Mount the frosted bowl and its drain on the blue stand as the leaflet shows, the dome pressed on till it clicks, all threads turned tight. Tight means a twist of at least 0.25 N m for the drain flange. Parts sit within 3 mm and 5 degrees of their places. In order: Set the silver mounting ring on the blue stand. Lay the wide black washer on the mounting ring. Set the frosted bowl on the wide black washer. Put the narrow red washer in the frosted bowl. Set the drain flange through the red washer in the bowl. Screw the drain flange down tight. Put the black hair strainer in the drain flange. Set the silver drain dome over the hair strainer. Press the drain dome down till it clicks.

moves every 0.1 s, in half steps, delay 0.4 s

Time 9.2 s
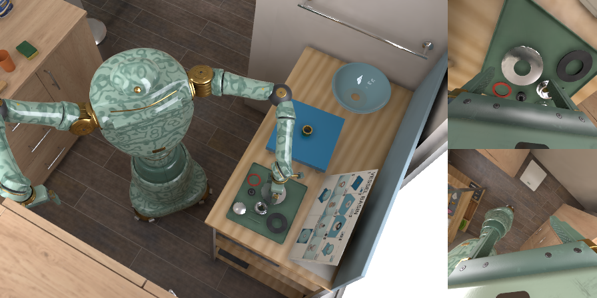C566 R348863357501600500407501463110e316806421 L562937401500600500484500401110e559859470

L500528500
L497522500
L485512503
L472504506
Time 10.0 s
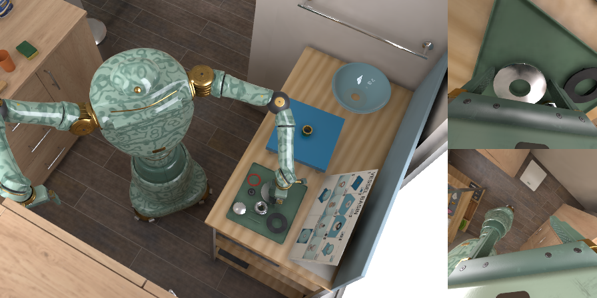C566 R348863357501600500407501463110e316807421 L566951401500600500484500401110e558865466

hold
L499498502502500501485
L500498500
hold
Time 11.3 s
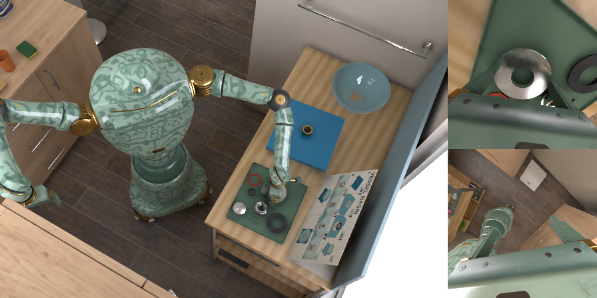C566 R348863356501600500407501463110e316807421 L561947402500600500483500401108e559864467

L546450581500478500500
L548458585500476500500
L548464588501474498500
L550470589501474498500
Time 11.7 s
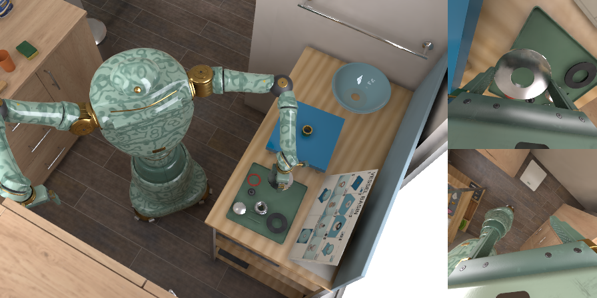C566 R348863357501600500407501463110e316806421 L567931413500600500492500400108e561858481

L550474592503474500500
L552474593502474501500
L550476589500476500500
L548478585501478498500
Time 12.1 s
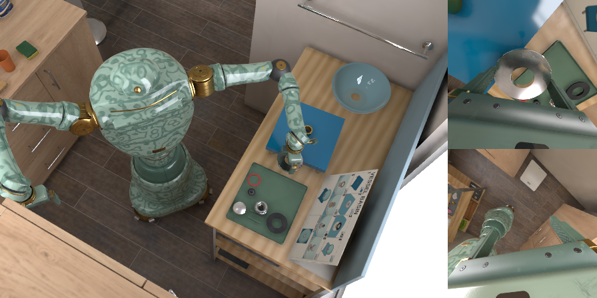C566 R348863357501600500407501463110e316807421 L577923431500600500510500400108e560858499

L544482577501480498500e479518540
L536488565501486498500
L528502549500492500500
L520512536
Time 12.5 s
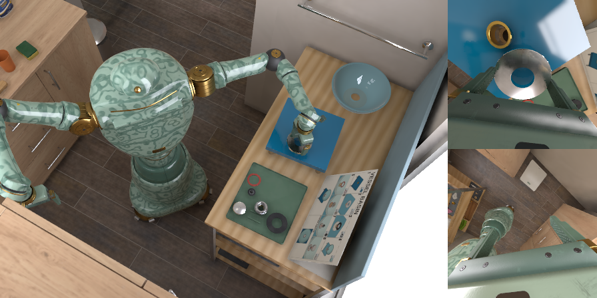C566 R348863357501600500407501463110e316807421 L588918451500600500527500404108e556861514

L513508520
L502502507
hold
hold
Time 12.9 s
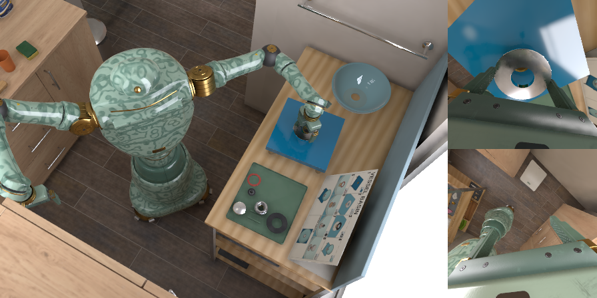C566 R348863357501600500407501463110e316807421 L595918463500600499536500407108e552864521

L509506505
L515514509
L511514509
L503510502
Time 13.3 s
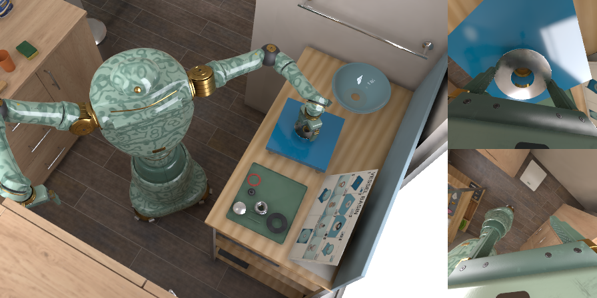C566 R348863357501600500407501463110e316807421 L596919465500600500536500407108e552864522

L499510502
L498512499
L500518500
L500522500
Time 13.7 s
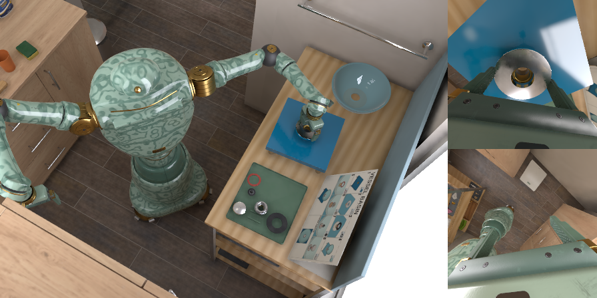C566 R348863357501600500407501463110e316807421 L598922466500600500536500407108e552864522

L499526502
L497524500
L499514502
hold
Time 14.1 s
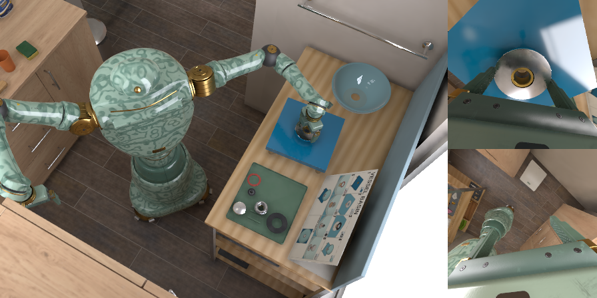C566 R348863357501600500407501463110e316807421 L598925466500600500536500407108e552864522

hold
hold
L500502500500498500510
hold
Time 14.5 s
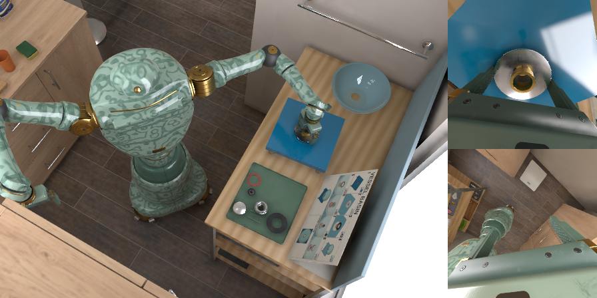C566 R348863357501600500407501463110e316806421 L598929466500600500536500407108e552864521

L500494500500500500500
L500480500
L500478500
L499488502
hold
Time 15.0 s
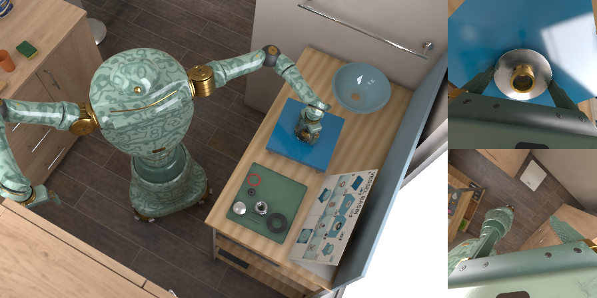C566 R348863357501600500407501463110e316807421 L598930466500600500537500407110e552864521

L500500500
hold
L498486493
L493460482500502500500
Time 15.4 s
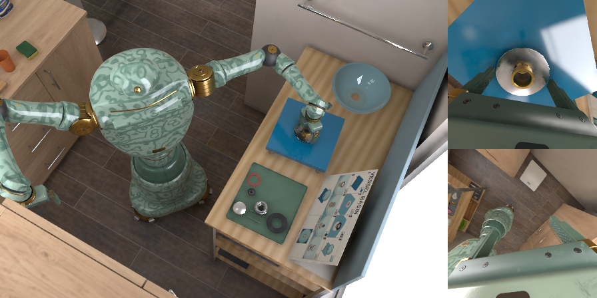C566 R348863357501600500407501463110e316807421 L598926466500600500536500407110e552864522

L485456458500504500492
L474476429500510500500
L467498412500514500500
L465508405500516500500
L465512405500516500500
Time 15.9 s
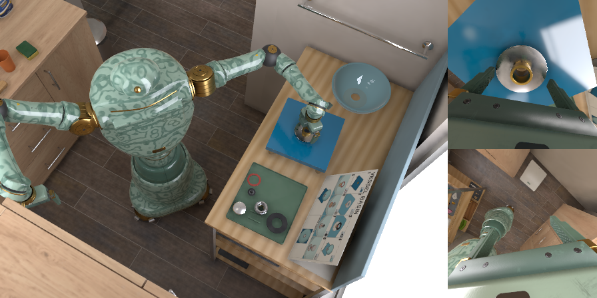C566 R348863357501600500407501463110e316807421 L597923464500600500536500407110e553863521

L465514405500518500500
L465516405500518500500e517480422
L465516405499516502500e512480416
L467514409497516500500e505484421
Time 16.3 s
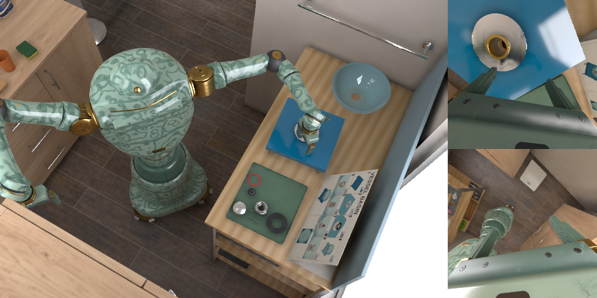C566 R348863357501600500407501463110e316806421 L591921447500600500527500404102e557860510

L467516409498518499500
L465516408498518499500
L465518408500516500500
L466516406499516502500
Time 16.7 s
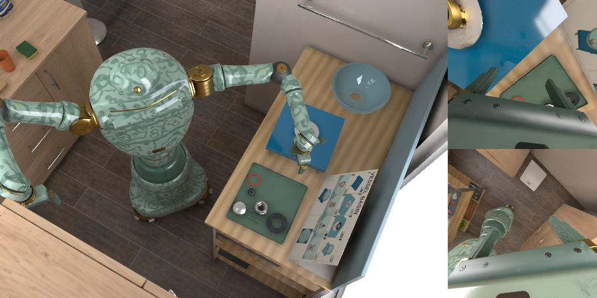C566 R348863357501600500407501463110e316806421 L584924426500600501515501401102e561856493

L466516403497518500500
L466516406498518499500
L465516408498516499500
L467516409500514500500
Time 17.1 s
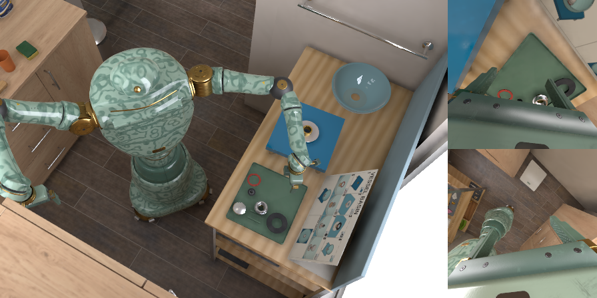C566 R348863357501600500407501463110e316806421 L577927408500600501503501400102e560855474

L469518413500512500500
L475522428498508499500
L482528448
L490526470
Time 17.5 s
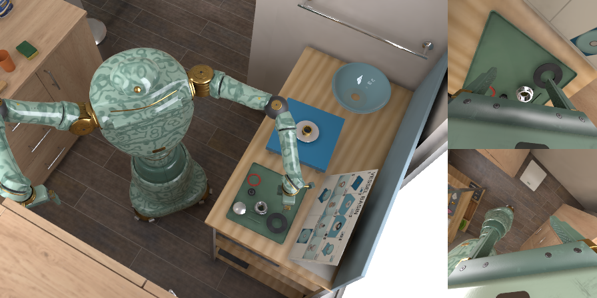C566 R348863357501600500407501463110e316806421 L569932385500600500489501401102e554858453

hold
L502502497
hold
hold
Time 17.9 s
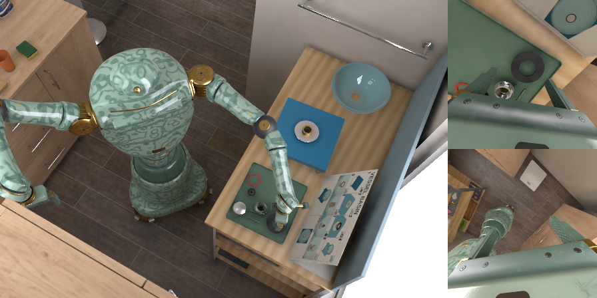C566 R348863356501600500407501463110e316806421 L563937369500600501483501401102e543864436

hold
L499518502
L497538500
L498544499
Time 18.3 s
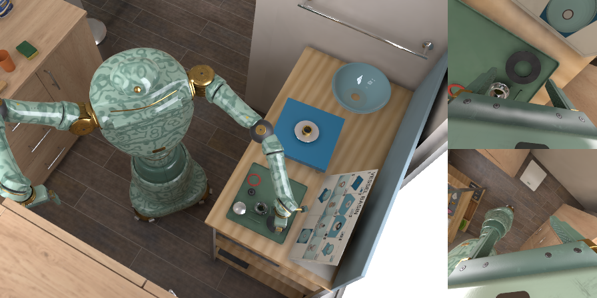C566 R348863357501600500407501463110e316806421 L563939368500600500483500401102e540865434

L500536497
L500528500
L499520502
L502510501
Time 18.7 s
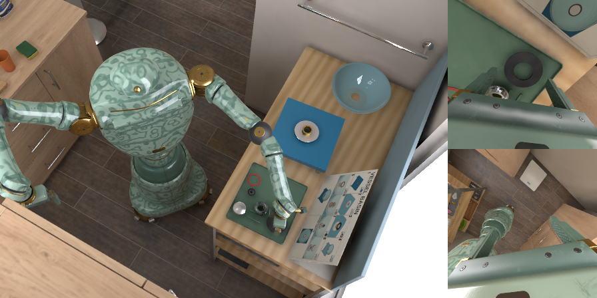C566 R348863357501600500407501463110e316806421 L563944368500600500483500401102e540868433

hold
hold
L499498502500500500480
hold
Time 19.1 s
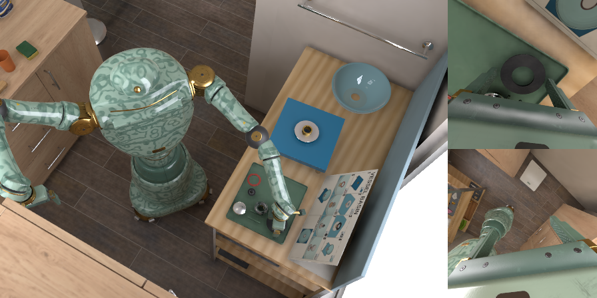C566 R348863357501600500407501463110e316806421 L563950367500600500483500401102e537872431

hold
L500500500
hold
hold
L502470507500500500490
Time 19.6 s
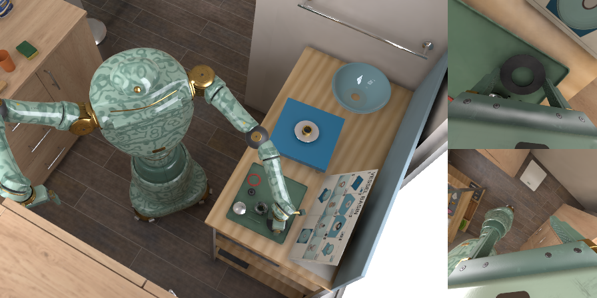C566 R348863357501600500407501463110e316806421 L563950367500600500483500401089e537873431

L507442520
L518438552500494500500
L526454581499488502500
L532464596500486503500
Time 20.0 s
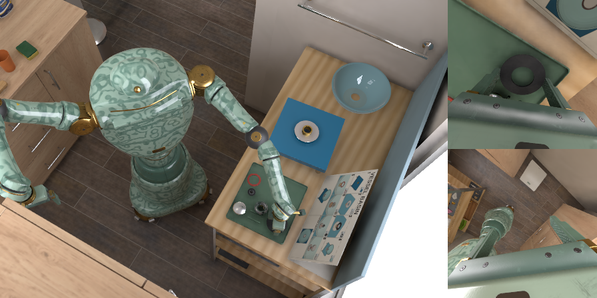C566 R348863357501600500407501463110e316806421 L563950367500600500483500401089e536873431

L533470601502484501500
L534472600502482501500
L534472600502482501500
L535472602502482501500
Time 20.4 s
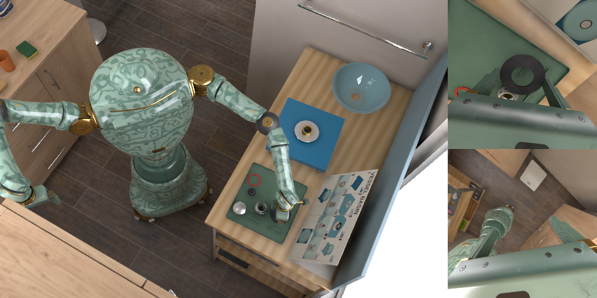C566 R348863357501600500407501463110e316806421 L566939377501600499487500401089e549863445

L536472604500480500500
L536472601500480500500
L536474601503482500500
L535476602503482500500
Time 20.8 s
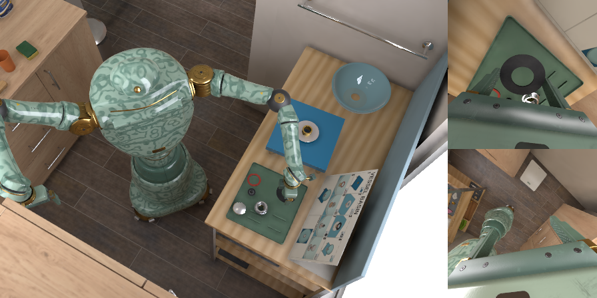C566 R348863357501600500407501463110e316806421 L573933398500600500500500400089e558858466

L535476602502482501500
L536474601502482501500
L536474601503482500500
L537476599501482498500
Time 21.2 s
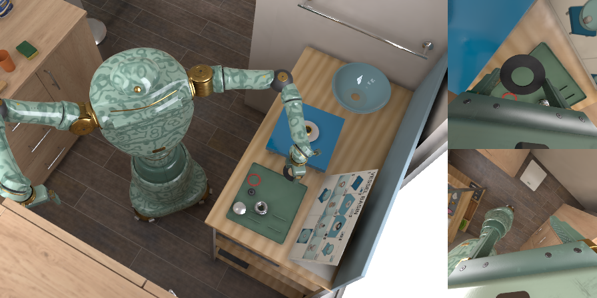C566 R348863357501600500407501463110e316806421 L581927420500600499513499401089e561856488

L534480597500484500500
L531484587502488501500e477522553
L528492575503492500500e481520541
L522504557e485514529
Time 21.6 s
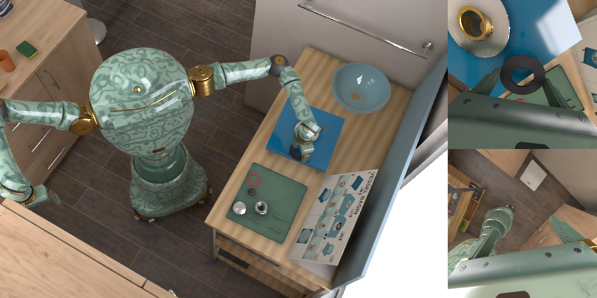C566 R348863357501600500407501463110e316806421 L588922442500600500526500404089e558859507

L513514538
L507510520500498500500
hold
L502500501
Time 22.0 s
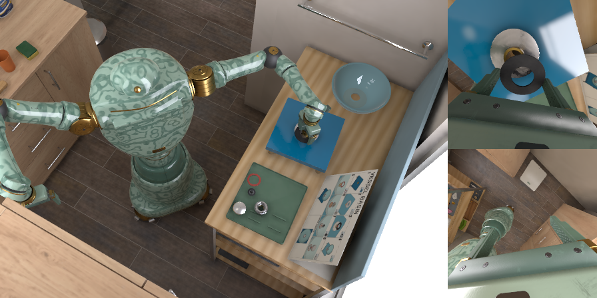C566 R348863357501600500407501463110e316807421 L594919460500600500535500406089e553864520

hold
hold
L506502502
L512506507
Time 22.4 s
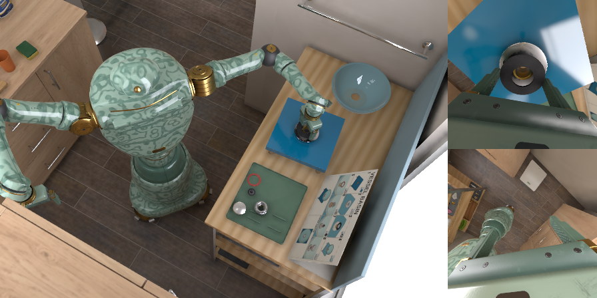C566 R348863357501600500407501463110e316806421 L596921465500600500536500407089e552865522

L509510505
L503510502
L499512502
L499514502
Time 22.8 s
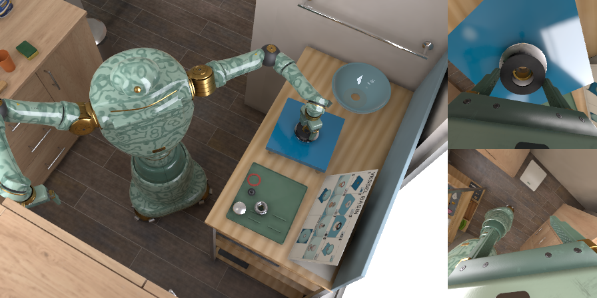C566 R348863357501600500407501463110e316806421 L597921466500600500536500407089e552865522

L500518500
L500520500
hold
hold
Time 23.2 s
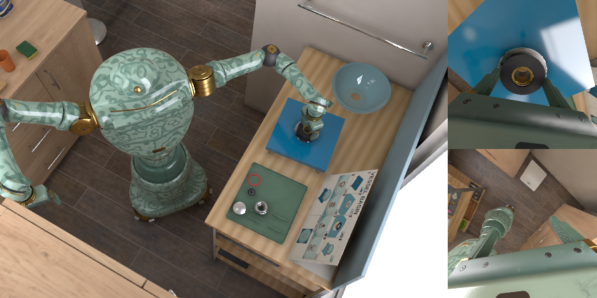C566 R348863357501600500407501463110e316806421 L598923466500600500536500407089e552865522

hold
L500500500
L500500500500500500510
hold
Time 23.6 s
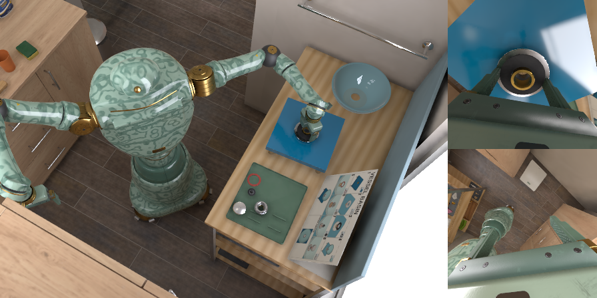C566 R348863357501600500407501463110e316806421 L598927466500600500536500407089e552865522

hold
hold
hold
hold
L504472511498496499500
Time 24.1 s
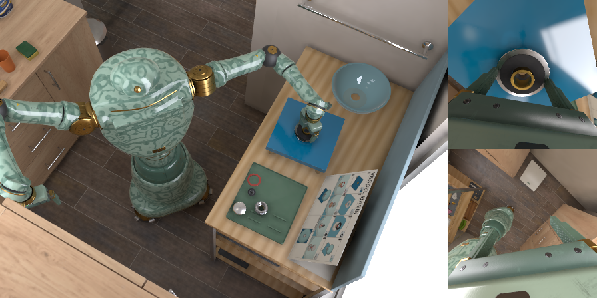C566 R348863357501600500407501463110e316806421 L598927466500600500536500407099e552865522

L513446523497490498500
L519454537491480495500
L523478546488472493460e479520534
L526492548486466492460e476526534
L527496544486466492460e477524530
L525498542487468490482e475522529
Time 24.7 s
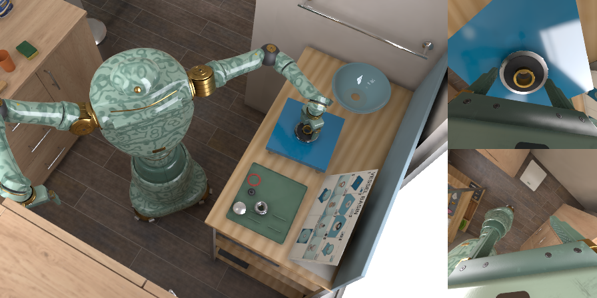C566 R348863357501600500407501463110e316806421 L599921469501600499540499408099e551865524

L524498544489468489500e474526528
L524496544489466489500
L525496542490466487500
L527496544493466487500
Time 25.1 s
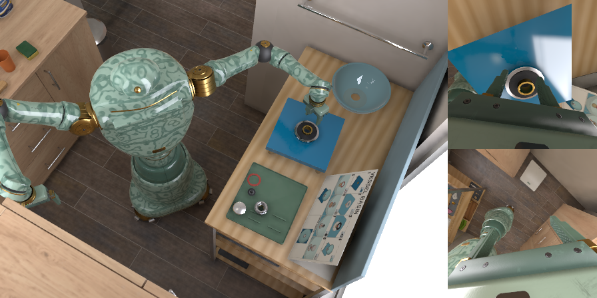C566 R348863357501600500407501463110e316806422 L605918478507599490559487421057e546869531

L526496545493468487500
L526496545491468485500
L526496545491466485500e479524514
L526496545494468485500e480520513
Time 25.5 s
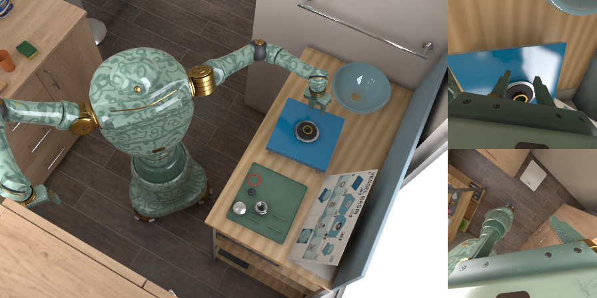C566 R348863357501600500407501463110e315806421 L610918488519597485576476439048e541874537

L526496548495468484500e481510515
L526496548497466485500e482498517
L525496550497466485500e485492516
L527494551498466483500e486492515
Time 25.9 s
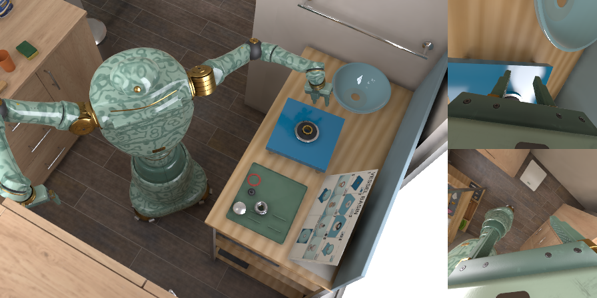C566 R348863357501600500407501463110e316806421 L616917497532593485585464461048e536878540

L528496552498468483500e486490515
L530502559499470484500e491488511
L531512562501472486500e495482509
L522528547502482491500e498486506
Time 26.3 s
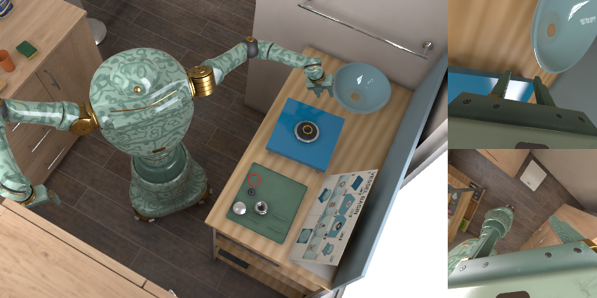C566 R348863357501600500407501463110e316806421 L621917508545589492587454484048e532879543

L510542526501492496500e500504500
L503530510
L500510503500500500500
hold
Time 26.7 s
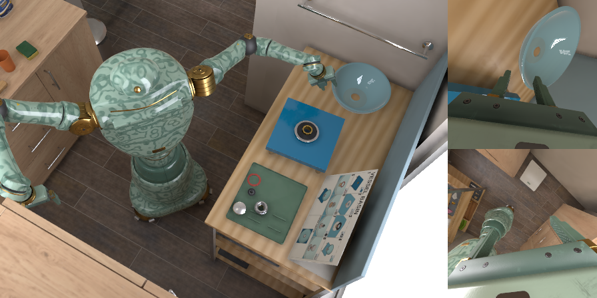C566 R348863357501600500407501463110e316806421 L628917520556583503583444505048e530876546

hold
L517526501
L534552501
L543564503e531524463
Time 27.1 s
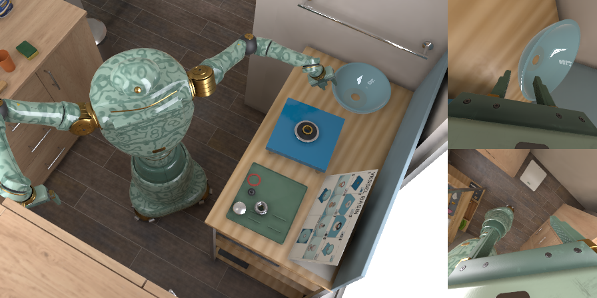C566 R348863357501600500407501463110e316807421 L629923524557582506582443507048e530877546

L543566503e533528457
L538556504e530524458
L533546503
L528538504
